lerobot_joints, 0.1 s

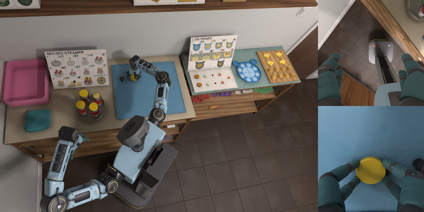R joints 95 71 -117 66 101 -71 -51, 466 -554 25, 0 0 -100, 73 69 0, 40, tips 19 -28 130, 19 28 131, -19 29 131, -19 -29 131. L joints 144 53 -104 119 -48 101 -24, 328 178 348, 0 0 -100, 0 -100 0, 112, tips 19 66 131, 19 -66 131, -19 -66 131, -19 66 131. Torso joints 657. Base. Camera -90 299 1607, 14 -43 -89, -83 -55 14
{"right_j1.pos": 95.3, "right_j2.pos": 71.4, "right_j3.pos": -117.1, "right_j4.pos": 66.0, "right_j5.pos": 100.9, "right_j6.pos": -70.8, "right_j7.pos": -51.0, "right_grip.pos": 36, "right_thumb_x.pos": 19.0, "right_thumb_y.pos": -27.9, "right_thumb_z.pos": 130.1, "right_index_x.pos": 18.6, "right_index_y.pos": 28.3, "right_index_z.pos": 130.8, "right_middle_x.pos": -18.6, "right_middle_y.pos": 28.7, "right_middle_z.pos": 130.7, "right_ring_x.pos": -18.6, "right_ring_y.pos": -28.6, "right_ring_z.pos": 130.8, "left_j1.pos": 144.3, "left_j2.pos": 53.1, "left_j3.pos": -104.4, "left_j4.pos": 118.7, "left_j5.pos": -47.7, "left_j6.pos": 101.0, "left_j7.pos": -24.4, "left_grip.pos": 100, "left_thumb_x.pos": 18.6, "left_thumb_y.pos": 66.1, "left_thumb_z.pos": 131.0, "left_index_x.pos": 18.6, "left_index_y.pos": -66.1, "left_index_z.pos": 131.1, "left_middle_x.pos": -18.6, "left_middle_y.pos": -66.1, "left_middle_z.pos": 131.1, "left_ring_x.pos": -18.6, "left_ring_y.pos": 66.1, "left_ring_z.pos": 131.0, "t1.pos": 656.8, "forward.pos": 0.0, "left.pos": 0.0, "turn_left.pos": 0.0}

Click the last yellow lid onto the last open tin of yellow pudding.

{"right_j1.pos": 98.5, "right_j2.pos": 72.6, "right_j3.pos": -116.1, "right_j4.pos": 69.0, "right_j5.pos": 99.0, "right_j6.pos": -74.4, "right_j7.pos": -49.3, "right_grip.pos": 22, "right_thumb_x.pos": 19.0, "right_thumb_y.pos": -18.9, "right_thumb_z.pos": 128.1, "right_index_x.pos": 18.6, "right_index_y.pos": 11.3, "right_index_z.pos": 125.8, "right_middle_x.pos": -18.6, "right_middle_y.pos": 10.7, "right_middle_z.pos": 125.7, "right_ring_x.pos": -18.6, "right_ring_y.pos": -11.6, "right_ring_z.pos": 125.8, "left_j1.pos": 144.4, "left_j2.pos": 53.2, "left_j3.pos": -104.4, "left_j4.pos": 118.8, "left_j5.pos": -47.7, "left_j6.pos": 101.0, "left_j7.pos": -24.4, "left_grip.pos": 100, "left_thumb_x.pos": 18.6, "left_thumb_y.pos": 66.1, "left_thumb_z.pos": 131.0, "left_index_x.pos": 18.6, "left_index_y.pos": -66.1, "left_index_z.pos": 131.1, "left_middle_x.pos": -18.6, "left_middle_y.pos": -66.1, "left_middle_z.pos": 131.1, "left_ring_x.pos": -18.6, "left_ring_y.pos": 66.1, "left_ring_z.pos": 131.0, "t1.pos": 656.8, "forward.pos": 0.0, "left.pos": -0.3, "turn_left.pos": 0.0}
